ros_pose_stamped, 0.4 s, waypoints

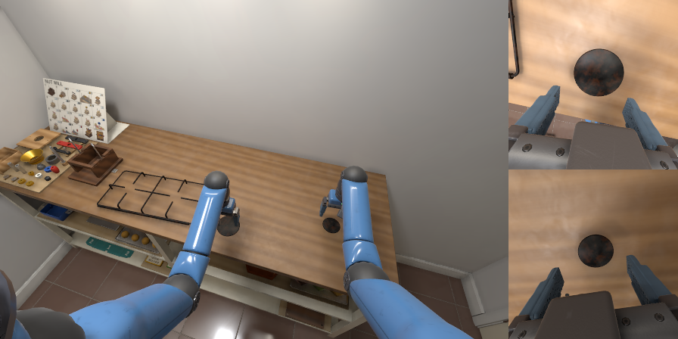R 610 -257 80, 0 0 -100, -10 -100 0, 94. L 543 174 78, 0 0 -100, -10 -99 0, 94. Base. Head 6 47. Camera 109 9 850, 67 7 -74, 11 -99 0
right_pose: {position: {x: 0.6097, y: -0.2568, z: 0.0805}, orientation: {x: -0.999, y: 0.048, z: 0.001, w: 0.001}}
right_gripper: {position: 0.0940}
left_pose: {position: {x: 0.5428, y: 0.1743, z: 0.0780}, orientation: {x: -0.999, y: 0.051, z: 0.002, w: 0.001}}
left_gripper: {position: 0.0940}
base: {forward: 0.0000, left: 0.0000, turn_left: 0.000}
head: {pan: 0.107, tilt: 0.826}

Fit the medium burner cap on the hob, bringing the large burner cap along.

right_pose: {position: {x: 0.6120, y: -0.2667, z: 0.0781}, orientation: {x: -0.999, y: 0.050, z: -0.001, w: 0.001}}
left_pose: {position: {x: 0.5473, y: 0.1675, z: 0.0772}, orientation: {x: -0.999, y: 0.054, z: 0.001, w: 0.001}}
base: {forward: -0.0003, left: 0.0008, turn_left: 0.000}
